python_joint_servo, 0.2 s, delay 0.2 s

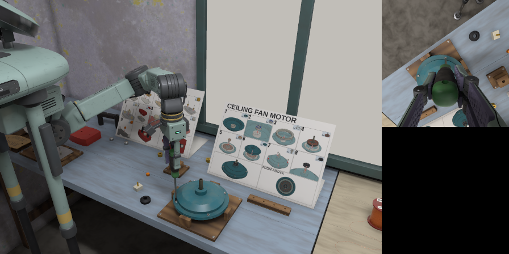R joints 26 107 72 101 70 104 82, 312 -460 1002, 0 0 -100, 56 83 0, 31. Torso joints 619. Base. Camera -385 -944 1569, 76 46 -47, 51 -86 -2
arm.servo_j([0.451, 1.860, 1.257, 1.762, 1.216, 1.806, 1.437])
arm.gripper.move(0.031)
torso.move(0.619)
base.move(0.000, 0.000, 0.000)

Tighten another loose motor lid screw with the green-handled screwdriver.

arm.servo_j([0.446, 1.881, 1.273, 1.762, 1.200, 1.789, 2.170])
arm.gripper.move(0.022)
